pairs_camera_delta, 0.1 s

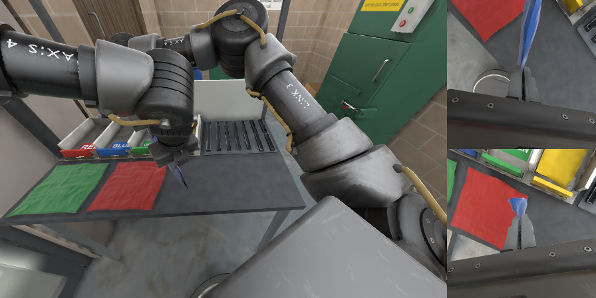R -265 -57 566, -21 51 84, 78 -43 46, 2. L -144 45 458, -22 51 83, 78 -42 46, 2. Base. Head -32 43. Camera 564, 0 -73 -68

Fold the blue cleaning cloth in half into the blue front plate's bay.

R: position x=+0 y=+0 z=-1 rotation rx=+0.1 ry=+0.0 rz=+0.0 grip=+3 | L: position x=+0 y=+0 z=-1 rotation rx=+0.0 ry=-0.1 rz=+0.0 grip=-2 | base forward=+0 left=+0 turn_left=+7.2 | head pan=+0.1 tilt=+0.0
